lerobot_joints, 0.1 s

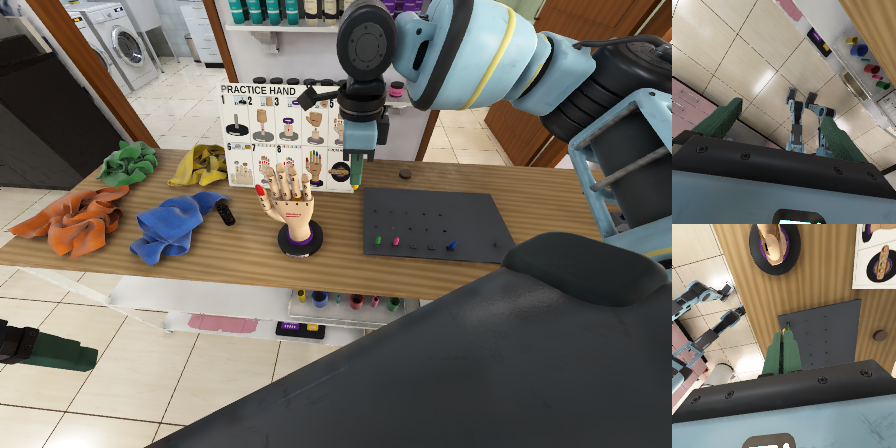R joints 127 44 -87 107 101 -98 1, 478 -206 1034, -1 -1 -100, 88 -47 0, 2. L joints 125 66 -78 139 -72 101 -105, 327 263 1032, 0 0 -100, 0 -100 0, 110. Torso joints 412. Base. Head -24 51. Camera 180 -31 1313, 57 -26 -78, -41 -91 0
{"right_j1.pos": 126.7, "right_j2.pos": 44.2, "right_j3.pos": -86.8, "right_j4.pos": 106.6, "right_j5.pos": 100.7, "right_j6.pos": -98.5, "right_j7.pos": 1.2, "right_grip.pos": 2, "left_j1.pos": 124.7, "left_j2.pos": 66.3, "left_j3.pos": -77.5, "left_j4.pos": 138.8, "left_j5.pos": -72.1, "left_j6.pos": 100.6, "left_j7.pos": -105.4, "left_grip.pos": 100, "t1.pos": 412.2, "forward.pos": 0.0, "left.pos": 0.0, "turn_left.pos": 0.0, "pan.pos": -24.1, "tilt.pos": 51.1}

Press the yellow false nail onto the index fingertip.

{"right_j1.pos": 128.1, "right_j2.pos": 35.9, "right_j3.pos": -85.5, "right_j4.pos": 98.6, "right_j5.pos": 101.7, "right_j6.pos": -100.3, "right_j7.pos": 1.8, "right_grip.pos": 0, "left_j1.pos": 124.7, "left_j2.pos": 66.4, "left_j3.pos": -77.5, "left_j4.pos": 138.8, "left_j5.pos": -72.1, "left_j6.pos": 100.6, "left_j7.pos": -105.5, "left_grip.pos": 100, "t1.pos": 412.3, "forward.pos": 0.0, "left.pos": 0.0, "turn_left.pos": 0.0, "pan.pos": -24.2, "tilt.pos": 51.1}
